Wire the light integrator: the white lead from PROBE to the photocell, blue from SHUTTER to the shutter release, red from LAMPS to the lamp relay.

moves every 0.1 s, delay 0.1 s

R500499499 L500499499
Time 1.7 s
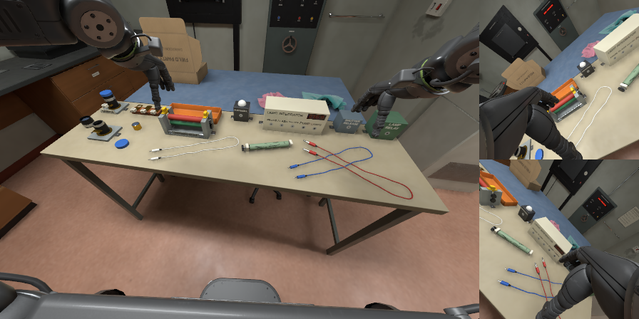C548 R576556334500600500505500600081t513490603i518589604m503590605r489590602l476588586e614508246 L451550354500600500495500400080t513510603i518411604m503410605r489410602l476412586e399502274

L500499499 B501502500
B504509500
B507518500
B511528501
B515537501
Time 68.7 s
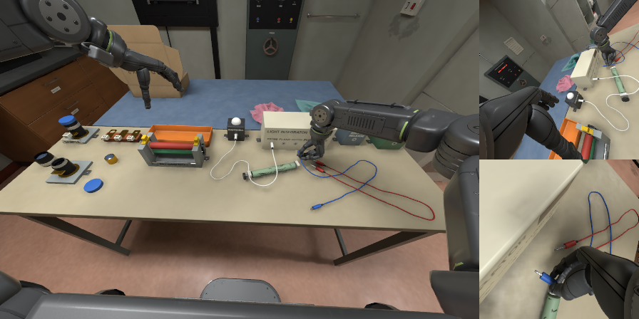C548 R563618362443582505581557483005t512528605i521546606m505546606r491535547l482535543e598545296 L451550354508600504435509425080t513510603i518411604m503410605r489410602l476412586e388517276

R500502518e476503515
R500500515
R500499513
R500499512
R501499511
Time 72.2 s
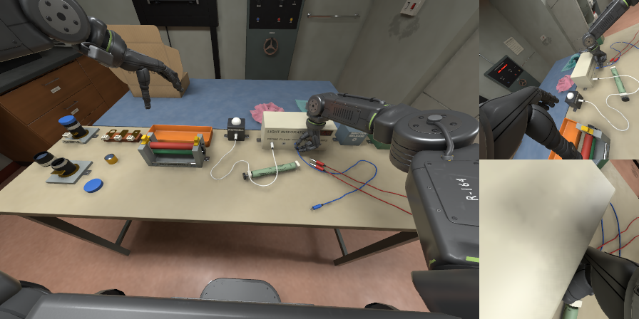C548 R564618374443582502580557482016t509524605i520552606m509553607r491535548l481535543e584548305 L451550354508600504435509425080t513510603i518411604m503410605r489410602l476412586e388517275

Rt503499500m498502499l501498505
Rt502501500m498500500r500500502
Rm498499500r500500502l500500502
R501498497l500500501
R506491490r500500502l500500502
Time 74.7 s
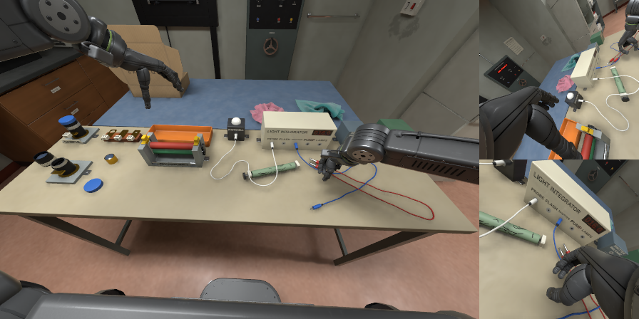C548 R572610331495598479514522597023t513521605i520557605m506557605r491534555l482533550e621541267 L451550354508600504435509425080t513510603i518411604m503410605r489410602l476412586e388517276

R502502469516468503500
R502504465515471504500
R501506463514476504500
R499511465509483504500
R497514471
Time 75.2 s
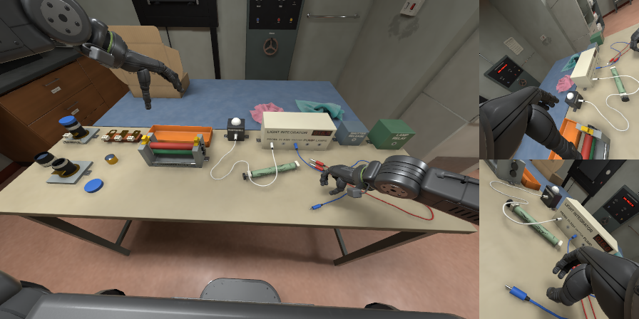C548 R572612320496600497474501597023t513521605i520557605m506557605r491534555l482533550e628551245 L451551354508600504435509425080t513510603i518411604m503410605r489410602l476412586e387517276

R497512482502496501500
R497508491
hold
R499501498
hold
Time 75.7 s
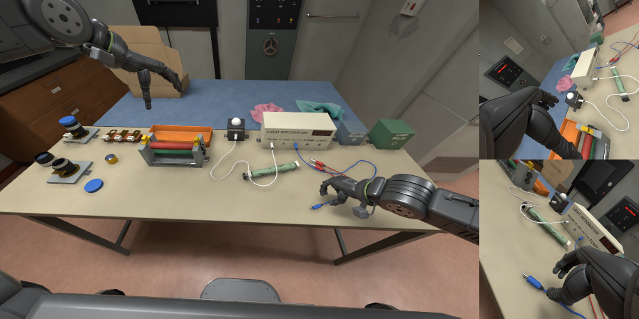C548 R571616314495600500469498595023t513521605i520557605m506557605r491534555l482533550e629554236 L451551354508600504435509425080t513510603i518411604m503410605r489410602l476412586e388517276

hold
R497507497
R494516496
R492524496
R493526496
R495524497500499501500
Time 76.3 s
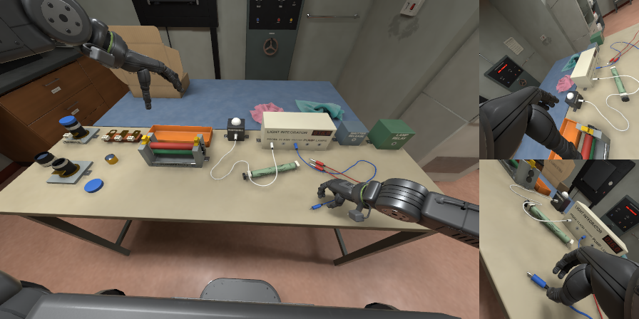C548 R570619313495600500469498595023t513521605i520557605m506557605r491534555l482533550e629554238 L451551354508600504435509425080t513510603i518411604m503410605r489410602l476412586e388517276

R497519498
R499512498
R500506499500500500500
R500502499
hold
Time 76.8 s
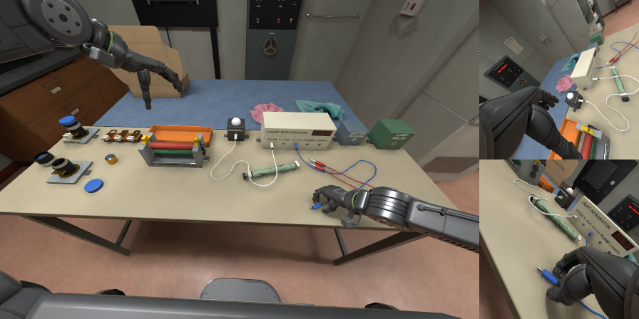C548 R569627313494600500468498595023t513521605i520557605m506557605r491534555l482533550e628555242 L451551354508600504435509425080t513510603i518411604m503410605r489410602l476412586e388517276

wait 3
R500501499
R500502499t500503500i500498500m500497500
Rt500506500i500495500m500495500
Rm500495500
Rt500506500i500495500m500495500
Rt500507499i500495500m500495500
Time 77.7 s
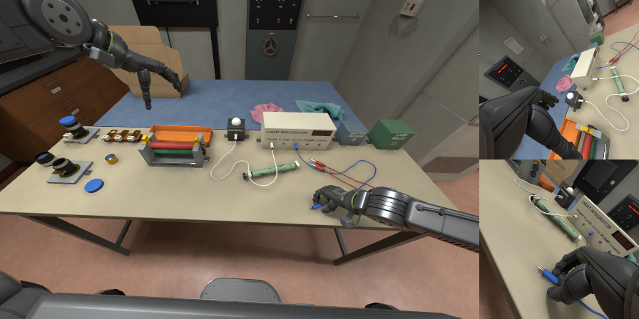C548 R569627313494600500469498595018t512523605i520553605m506553605r491534555l482533550e629555242 L451551354508600504435509425080t513510603i518411604m503410605r489410602l476412586e388517277

Rt500507499i500495500m500495500
Rt500507499i500495500m500495500
Rt500501500m500495500
Rt500503499i499498499m500499499
Rt501510497i498496498m499497498r500500499l500500499
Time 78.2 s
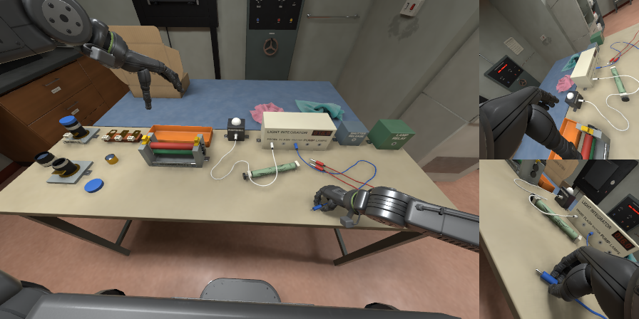C548 R569627313494600500468498595008t513527605i521548606m506547606r491534555l482533550e629555242 L451551354508600504435509425080t513510603i518411604m503410605r489410602l476412586e388517276

Rt501516495i498494498m499495497r500500498l500500498
Rt501517494i499493497m499494497
R500500500i499492497m500494497r500500498l501500498
R500490502500501500500r500500498l501500498
R500479505498503499500r500500498
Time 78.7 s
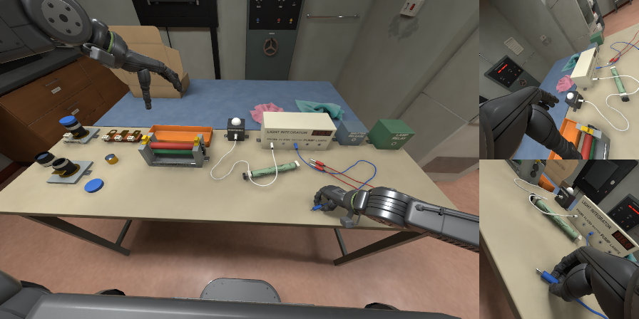C548 R569627313494600500469498595006t513529604i520548605m505547605r491534553l482533548e628555242 L451551354508600504435509425080t513510603i518411604m503410605r489410602l476412586e388517277

R500472509493510497500m499493497r500500498l500500498
R499472512487518496500
R499476515483525496500t502514495r500500498l500500498
R499481517482529496500
R499485517482531498500r500501498l500501498
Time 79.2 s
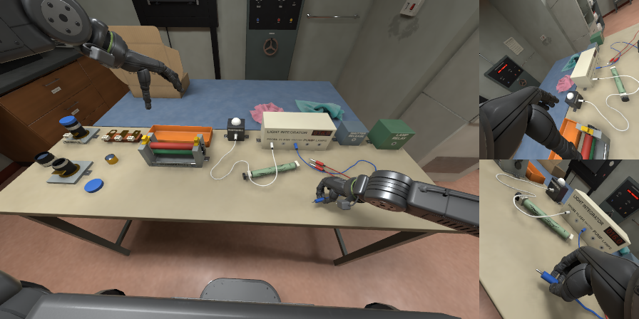C548 R569619316496599489484510598006t512529604i520548605m505547605r492534550l482533545e628552248 L451550354508600504435509425080t513510603i518411604m503410605r489410602l476412586e388517276

R500487517482532499500
R500489517482532501500
R501490517482532502500r500501499l500501499
R501491517483533504500
R502492518483533505500e485490529
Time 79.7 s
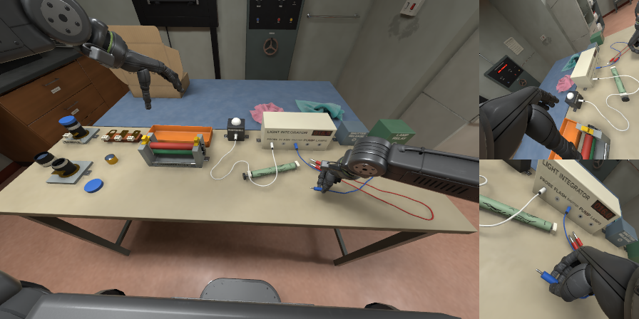C548 R569613322487594468525534590006t512529604i520548605m505547605r492535548l482534543e623547264 L451551354508600504435509425080t513510603i518411604m503410605r489410602l476412586e388517276

R502492518486534506500e486486524
R502492518489534505500e486485522
R502492518493536504500e487483518
R502492518496536502500
R502493519498535500500
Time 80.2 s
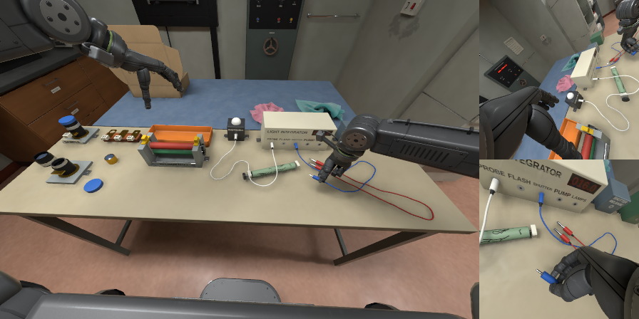C548 R569610329463585463558552562006t512529604i520548605m505547605r492536548l482535543e618542273 L451550354508600504435509425080t513510603i518411604m503410605r489410602l476412586e388517276

R501493521499532499500e487488516
R500492526499525499500e483486520
R500491528500518499500e482488521
R500493522e486492516
R500496512501505500500
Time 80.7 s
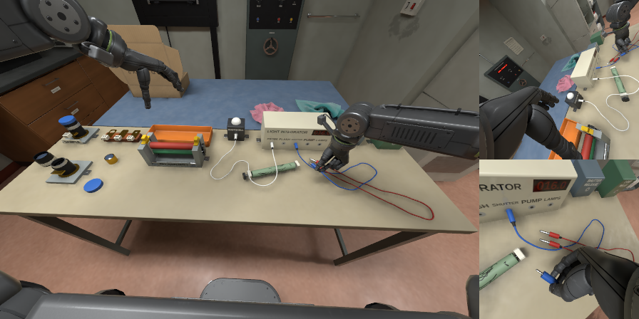C548 R569607339451584478578554533006t512529604i520548605m505547605r492536548l482535543e613537280 L451550354508600504435509425080t513510603i518411604m503410605r489410602l476412586e388517276

R500498504
hold
hold
R500499499500500500500
hold
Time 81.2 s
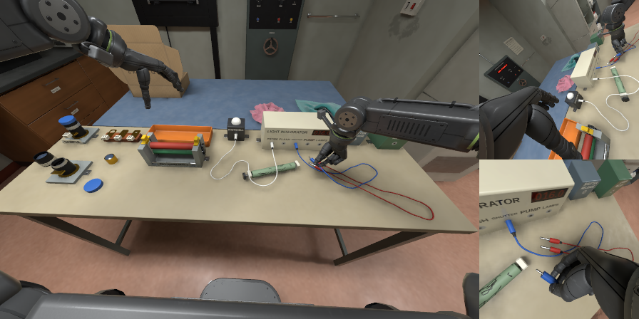C548 R569606343450584481579553530006t512529604i520548605m505547605r492536548l482535543e611536281 L451550354508600504435509425080t513510603i518411604m503410605r489410602l476412586e388517276

B502494500
B505482500
B509469500
B512458500
B515448499
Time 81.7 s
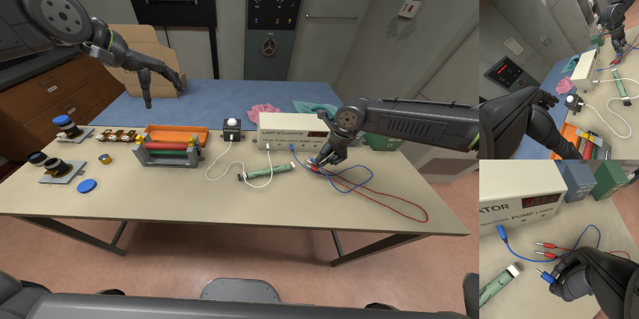C548 R570606343451585481579553530006t512529604i520548605m505547605r492536548l482535543e611536281 L452550354509600504435509425080t513510603i518411604m503410605r489410602l476412586e388517276

B516441499
B518437500
B518437500
B518439500
B516443499
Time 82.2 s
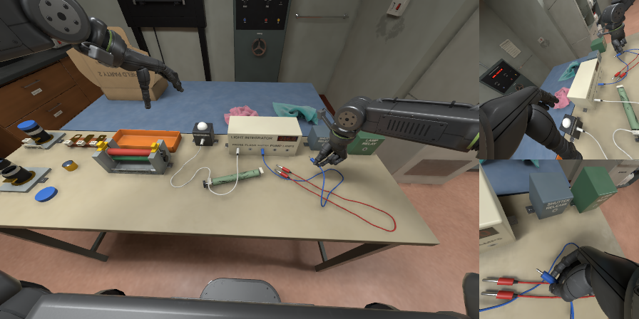C548 R569606343450584481579554530006t512529604i520548605m505547605r492536548l482535543e608536281 L451550354508600504435509425080t513510603i518411604m503410605r489410602l476412586e384517275

B514450499
Ri498491496r500501499 B511460499
B508472500
B505485500
hold
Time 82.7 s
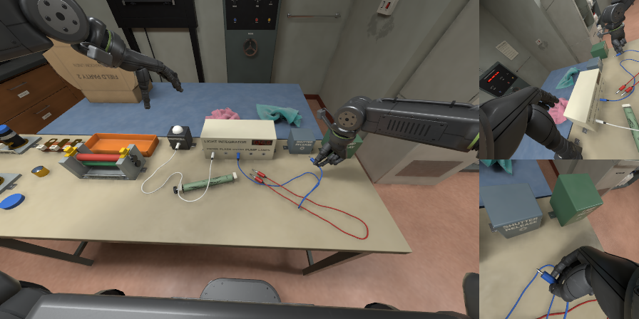C548 R568606342450584481579554530006t512529604i520547605m505547605r492536547l482535543e609536281 L450550354508600504435508425080t513510603i518411604m503410605r489410602l476412586e385517275

hold
R498499499
hold
hold
hold
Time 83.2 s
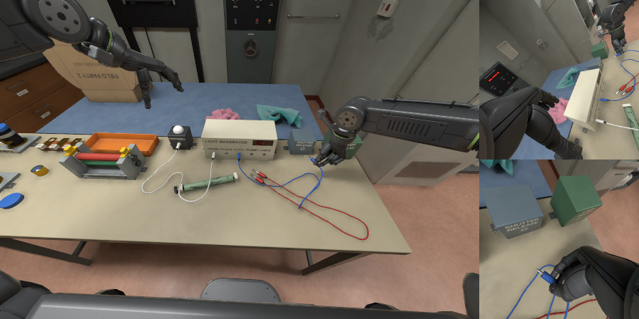C548 R569606343450585481579553530006t512529604i520547605m505546605r492536547l482535543e612536281 L451550354508600504435509425080t513510603i518411604m503410605r489410602l476412586e388517276

hold
hold
R499505500500506500500
R499512501500513501500
R498518502500522502500
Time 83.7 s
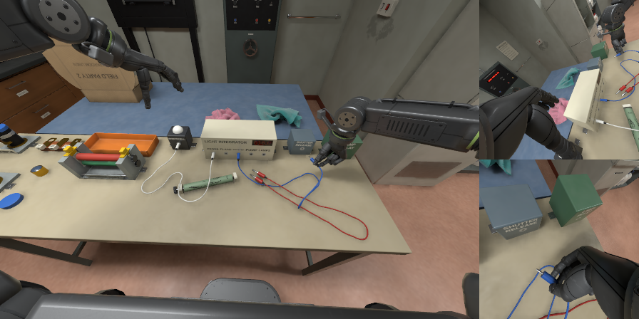C548 R569607343450584482580554528006t512529604i520547605m505546605r492536547l482535543e611536282 L451550354508600504435509425080t513510603i518411604m503410605r489410602l476412586e388517276

R498520503500528503500
R497519503500530503500
R498517504500529502500
R498515508500523502500
R499512511500517501500
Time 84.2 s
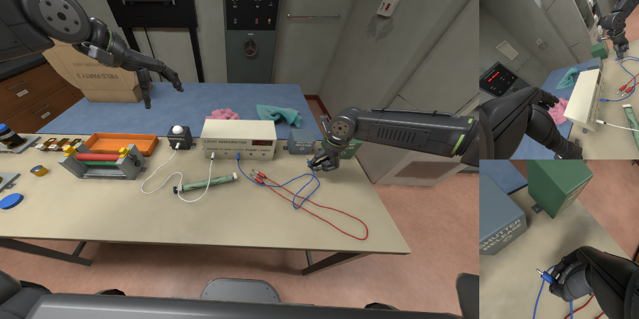C548 R568614345444583501583556498006t512529604i520547605m505546605r492536547l482535543e610539284 L451550354508600504435509425080t513510603i518411604m503410605r489410602l476412586e388517276

R499508509e491501510
hold
hold
hold
R500500499
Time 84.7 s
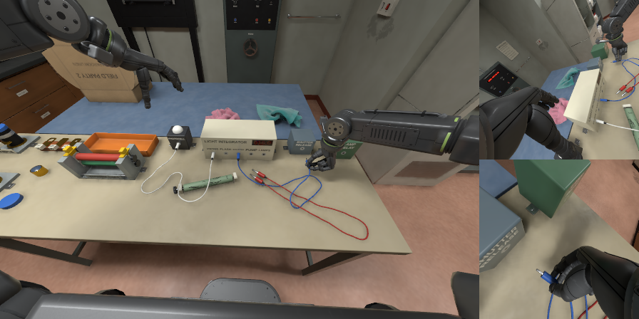C548 R567617348444582507581557488006t512529604i520547605m505546605r492536547l482535543e608540286 L451550354508600504435509425080t513510603i518411604m503410605r489410602l476412586e388517276

hold
hold
hold
R500500507498500501500
R500501516497499501500
R501502524496499501500
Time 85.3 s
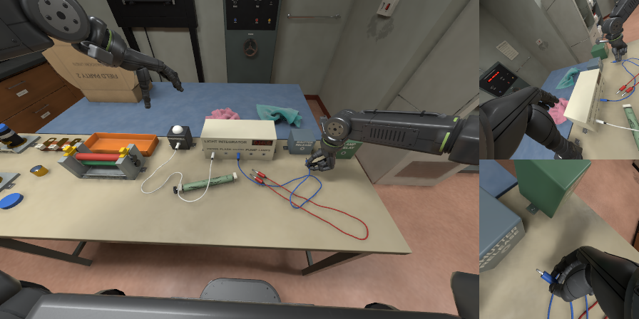C548 R567617349443582507581557488006t512529604i520547605m505546605r492536547l482535543e608540287 L451550354508600504435509425080t513510603i518411604m503410605r489410602l476412586e388517276

R501503528496498500500t501514495i498492497m500493496
R501502528
R501501525
R500499520500500500500
R500499515
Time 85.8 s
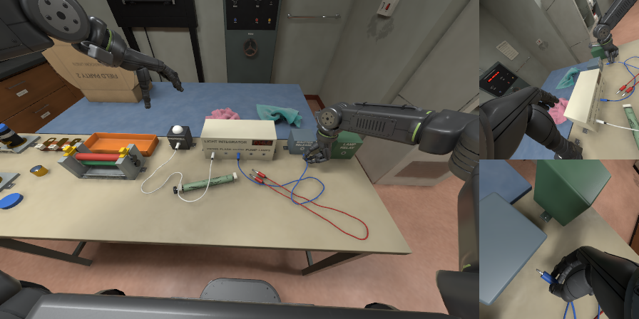C548 R568618359443582502581557487006t512529604i520548605m505546605r492536547l482535543e600543294 L451550354508600504435509425080t513510603i518411604m503410605r489410602l476412586e388517275

R500499512
R500499510
R500500507
hold
hold
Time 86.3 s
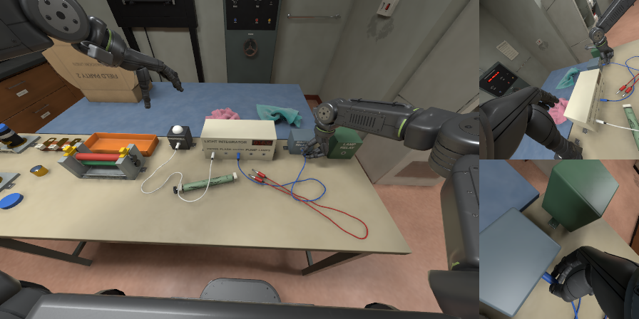C548 R568618364443582502581557486006t512529604i520548605m505546605r492536547l482535543e596545297 L451550354508600504435509425080t513510603i518411604m503410605r489410602l476412586e388517276

hold
hold
R500499503t503516495i498490497m500492496
R500498505t503517494
R499498508i498490496m500491496
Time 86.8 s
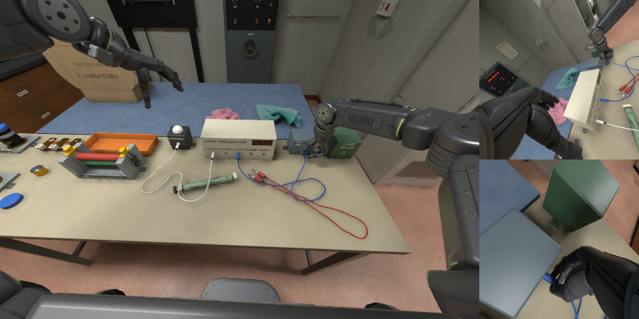C548 R568618365443582502581557487006t511529604i520548605m505547605r492536547l482535543e596545298 L451550354508600504435509425080t513510603i518411604m503410605r489410602l476412586e388517276

R499498509
R499498509
R499498510
hold
Rt504518494i498491497m498492496
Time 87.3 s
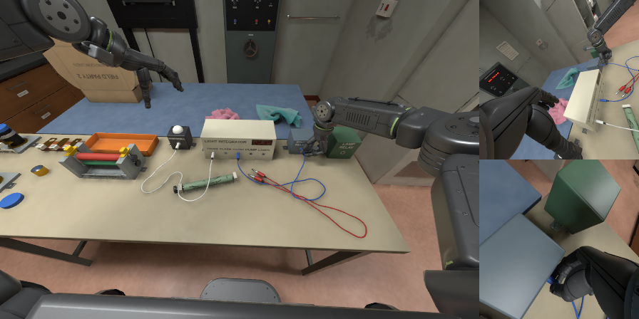C547 R568618367443582501581557486005t511529604i520547605m506547605r492536547l482535543e593546300 L451550354508600504435509425080t513510603i518411604m503410605r489410602l476412586e388517277

hold
hold
hold
hold
R499500501
R500500498
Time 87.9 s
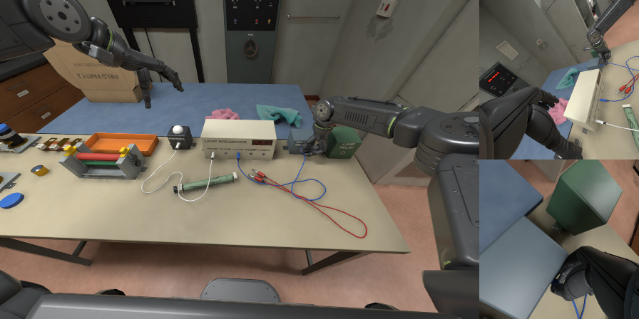C547 R568618369443582501581557486005t510530604i519548606m504548605r492536547l482535543e593547301 L451550355508600504435509425080t513510603i518411604m503410605r489410602l476412586e388517277

R500500496
R500500495t503512496i499492497m501493497
Rt501504499i500497499m500498499
Rt499500500i500501500m499501500
Rt499499500i500502500m499502500
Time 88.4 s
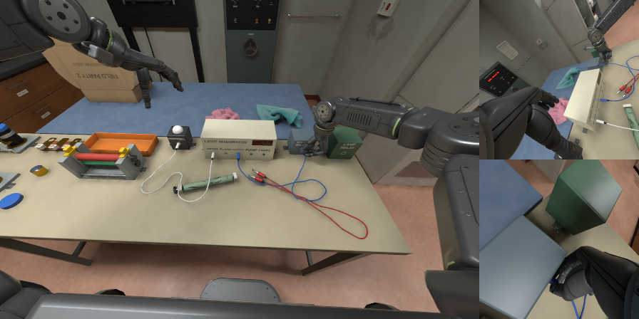C548 R568618367443582502581557487007t511529605i519548606m505548605r492536547l482535543e594546299 L451550354508600504435509425080t513510603i518411604m503410605r489410602l476412586e388517276

Rt499499499i499502500m499502500
Rt499498499i499503500m500503500
Rt500495500i500506500m500506500r500499501l500500501
Rt501495500m501506500r500500503l501498502
Rr500499504l500498504
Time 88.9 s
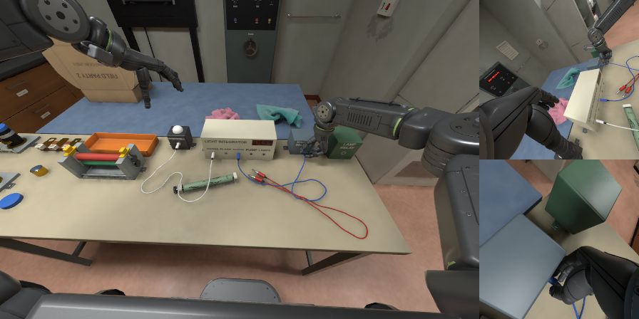C548 R568618367443582502581557487016t510525604i519554606m504553605r492536548l482535543e595546299 L451550354508600504435509425080t513510603i518411604m503410605r489410602l476412586e388517275

Rt502498500m501502500r500497504l500499503
R500498498m501501500r500498504
R500490492r500499504l500500501e504491496
R498482484500498500500i501501499m500501500l500500501
R485477475501492500500t500499500m500501500l500500501
